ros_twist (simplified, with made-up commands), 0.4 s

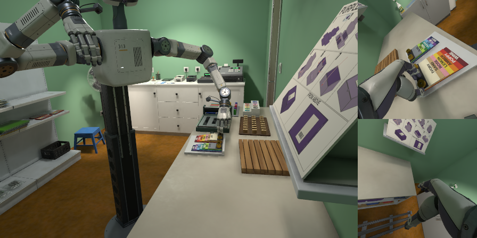R 456 -326 524, 0 0 -100, 100 0 0, 96, tips 15 -12 123, 21 106 124, 4 106 125, -13 107 122, -28 104 102. L 349 428 63, -1 0 -100, -59 81 0, 30, tips 15 -25 124, 24 -69 125, 6 -69 125, -10 -40 66, -22 -39 59. Base. Camera 1233 -605 559, -74 60 -29, 64 77 -5

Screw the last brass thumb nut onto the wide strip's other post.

right_twist: {linear: {x: 0.000, y: 0.000, z: 0.000}, angular: {x: 0.00, y: 0.00, z: 0.00}}
right_gripper: {position: 0.096}
right_thumb: {thumb_x: 0.000, thumb_y: 0.000, thumb_z: 0.000}
right_index: {index_x: 0.000, index_y: 0.000, index_z: 0.000}
right_middle: {middle_x: 0.000, middle_y: 0.000, middle_z: 0.000}
right_ring: {ring_x: 0.000, ring_y: 0.000, ring_z: 0.000}
right_little: {little_x: 0.000, little_y: 0.000, little_z: 0.000}
left_twist: {linear: {x: -0.001, y: 0.002, z: 0.001}, angular: {x: 0.00, y: 0.00, z: 0.36}}
left_gripper: {position: 0.030}
left_thumb: {thumb_x: 0.000, thumb_y: 0.000, thumb_z: 0.000}
left_index: {index_x: 0.000, index_y: 0.000, index_z: 0.000}
left_middle: {middle_x: 0.000, middle_y: 0.000, middle_z: 0.000}
left_ring: {ring_x: 0.000, ring_y: 0.000, ring_z: 0.000}
left_little: {little_x: 0.000, little_y: 0.000, little_z: 0.000}
cmd_vel: {linear: {x: 0.000, y: 0.000}, angular: {z: 0.000}}
